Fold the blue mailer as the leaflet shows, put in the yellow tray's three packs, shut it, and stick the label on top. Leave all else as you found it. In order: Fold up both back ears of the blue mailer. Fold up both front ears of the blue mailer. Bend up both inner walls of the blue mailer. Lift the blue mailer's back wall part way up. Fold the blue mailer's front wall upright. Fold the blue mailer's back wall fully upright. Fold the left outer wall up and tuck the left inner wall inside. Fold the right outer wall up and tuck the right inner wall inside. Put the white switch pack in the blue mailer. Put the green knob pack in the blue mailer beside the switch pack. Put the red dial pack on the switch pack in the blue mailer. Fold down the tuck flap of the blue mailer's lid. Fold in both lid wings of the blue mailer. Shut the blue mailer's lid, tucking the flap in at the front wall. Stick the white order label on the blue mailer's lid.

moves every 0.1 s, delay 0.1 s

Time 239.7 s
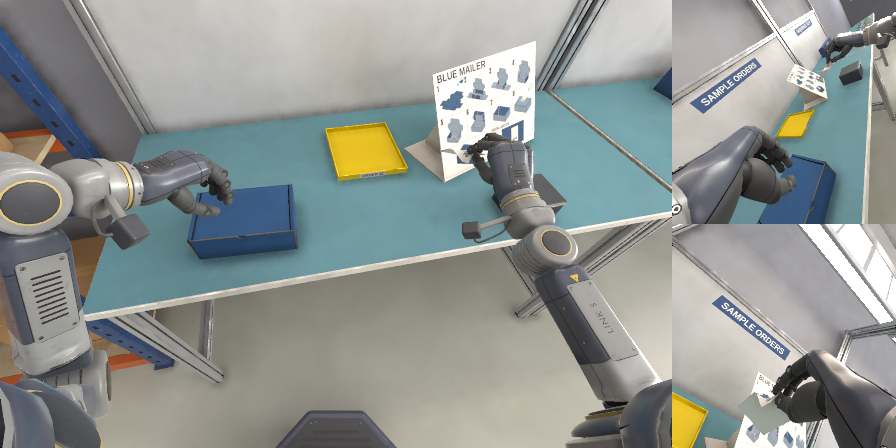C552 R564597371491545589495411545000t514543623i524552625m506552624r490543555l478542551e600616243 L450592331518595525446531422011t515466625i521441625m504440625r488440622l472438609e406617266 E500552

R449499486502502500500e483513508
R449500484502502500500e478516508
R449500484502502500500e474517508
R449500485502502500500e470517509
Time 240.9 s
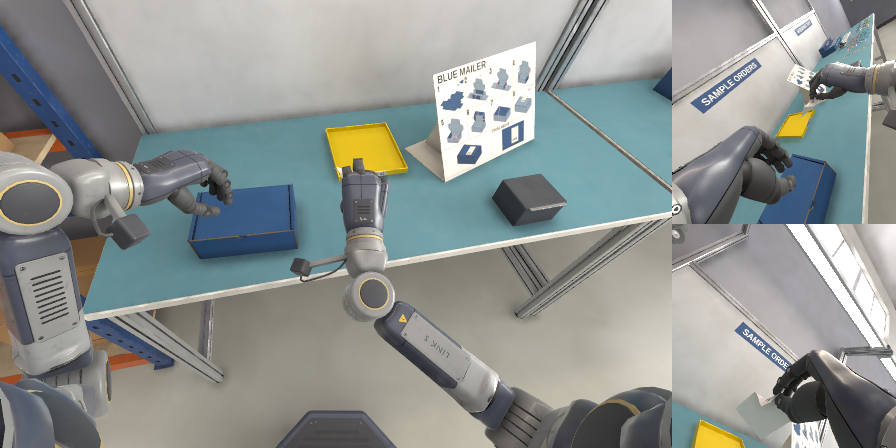C552 R504597354500538593499407538000t514543623i523552625m506552624r490543555l478542551e568630257 L450592331518595525446531422011t515466625i521441625m504440625r488440622l472438609e406617266 E500552

R498499498
hold
hold
hold
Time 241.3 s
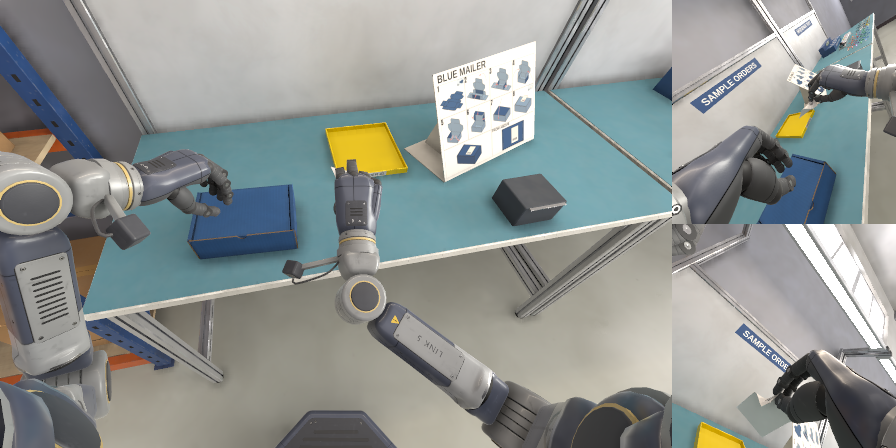C552 R503597354500537593499407537000t514543623i523552625m506552624r490543555l478542551e568630258 L450592331518595525446531422011t515466625i521441625m504440625r488440622l472438609e406617266 E500552

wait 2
R501500499
hold
R501500498
hold
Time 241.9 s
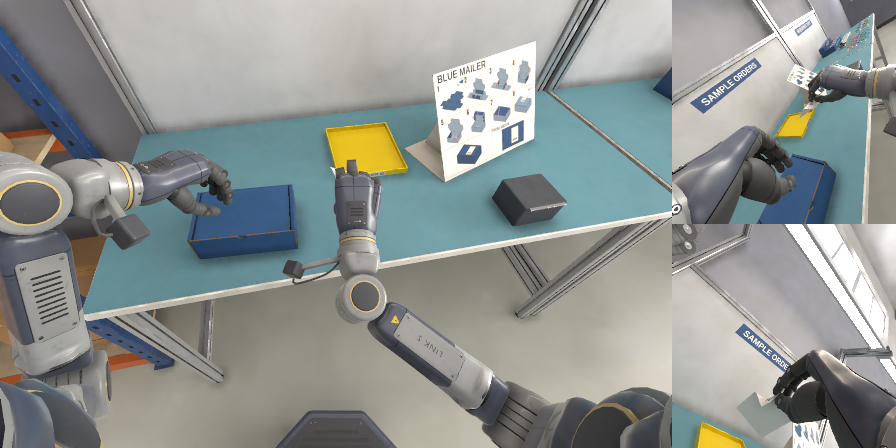C552 R503597353499537593499407537000t514543623i523552625m506552624r490543555l478542551e568630257 L450592331518595525446531422011t515466625i521441625m504440625r488440622l472438609e406617266 E500552

hold
B500503501
B500512506
R500500499500501500500 B500526513
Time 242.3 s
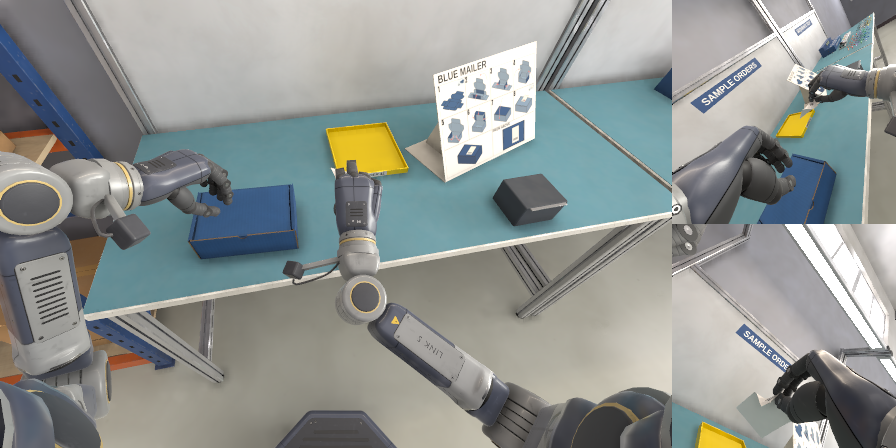C552 R503597353499537593500407537000t514543623i523552625m506552624r490543555l478542551e566630257 L449591331517595525446531422011t515466625i521441625m504440625r488440622l472438609e405617266 E500552

B501539520
B501548525
B500551527
R499499499 B500550525
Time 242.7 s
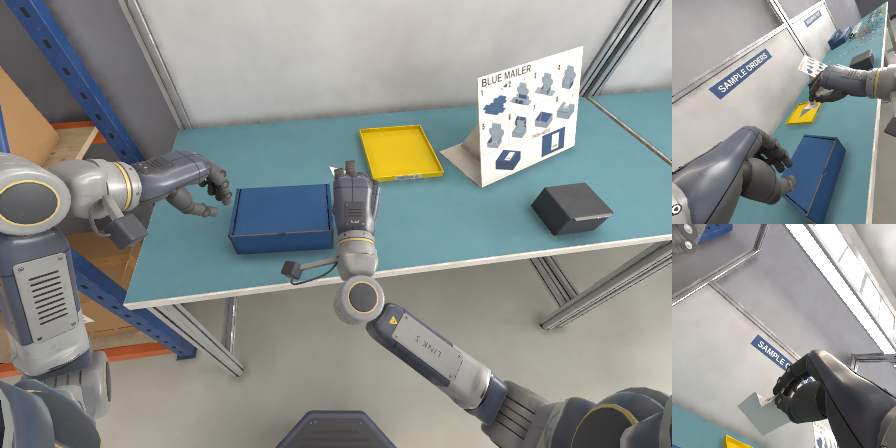C552 R503598353500537593499407537000t514543623i523552625m506552624r490543555l478542551e568630257 L449592331518595525446531422010t515466625i521441625m504440625r488440622l472438609e407617265 E500552

B500544522
B500534518
B500521512
hold
